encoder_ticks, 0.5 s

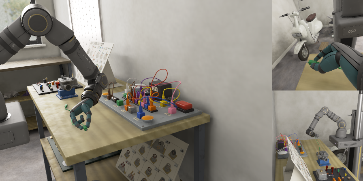R joints 21 47 20 105 -50 90 -119, 340 -175 57, -4 -84 -54, -98 14 -14, 1, tips 14 30 104, 14 50 104, 5 38 54. Torso joints 578. Base. Camera 137 -942 378, 45 85 -26, 87 -48 -6
2291,2581,2281,3238,1476,3069,693,1,14,30,104,14,50,104,5,38,54,578,0,0,2048

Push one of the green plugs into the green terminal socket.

2337,2467,2329,3169,1645,3065,744,0,14,32,103,14,46,103,5,37,55,578,0,0,2048
